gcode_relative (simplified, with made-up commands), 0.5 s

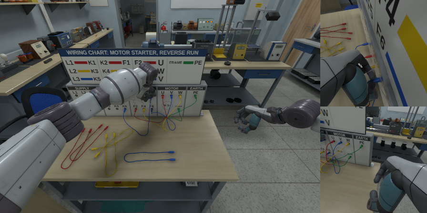R 641 -392 1018, 3 42 -91, 100 -8 0, 12, tips 24 35 133, 26 81 135, 8 54 93. L 929 60 994, 38 -48 -79, 4 -84 53, 0, tips 22 -44 133, 28 -68 137, 9 -56 78. Base. Head 0 38. Camera 161 0 1520, 79 0 -62, 0 -100 0

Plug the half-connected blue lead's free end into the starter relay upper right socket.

T1 G91 G1 X0.0 Y0.0 Z0.0 A0.0 B0.0 C0.0 S12.7
T2 G91 G1 X-14.9 Y10.0 Z10.3
T2 M100 (thumb) -4.4 20.2 10.1
T2 M100 (index) -3.5 -20.2 13.0
M100 (base) -0.4 0.0 0.0
